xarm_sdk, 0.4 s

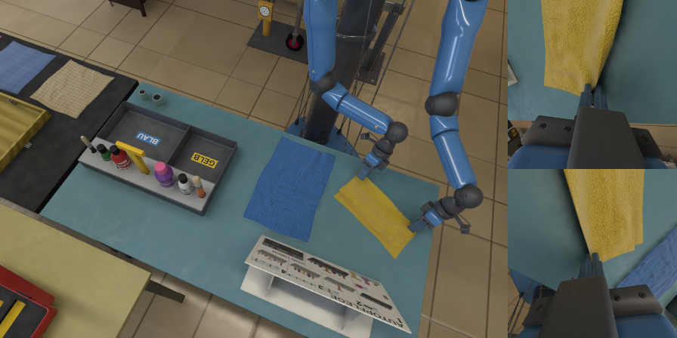R 431 24 841, 29 -26 -92, 56 -74 38, 3. L 636 177 841, 17 -35 -92, -56 73 -38, 7. Base. Camera 951 -425 1911, -45 2 -89, 0 100 2
right.set_servo_cartesian([431.2, 24.0, 841.4, 157.5, -4.2, 38.9])
right.set_gripper_position(24)
left.set_servo_cartesian([636.3, 177.4, 840.6, -157.4, -4.3, -144.4])
left.set_gripper_position(63)
base.move(0.0, 0.0, 0.0)

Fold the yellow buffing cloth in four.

right.set_servo_cartesian([428.4, 27.0, 837.2, 157.9, -4.3, 38.8])
right.set_gripper_position(0)
left.set_servo_cartesian([633.2, 181.0, 836.9, -157.8, -4.3, -144.3])
left.set_gripper_position(54)
base.move(0.0, -0.1, 0.0)
